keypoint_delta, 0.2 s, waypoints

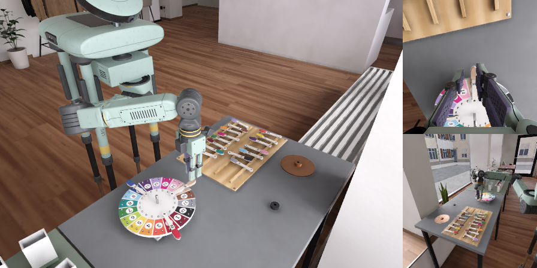R -35 606 695, 0 100 0, 62 0 -79, 23. Base. Camera 690, 0 55 83, 100 1 0

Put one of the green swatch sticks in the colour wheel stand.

R503493534508499501491499501 B500500500
